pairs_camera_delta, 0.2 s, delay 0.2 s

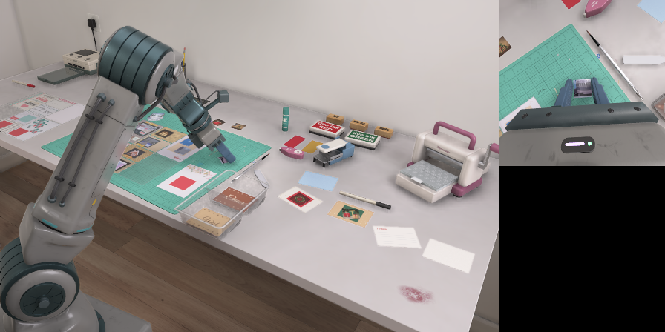R -58 -32 1181, 51 59 62, 40 48 -78, 34. Camera 602, 1 -86 -52

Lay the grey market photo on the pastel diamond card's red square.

position x=-2 y=-13 z=-10 grip=-1
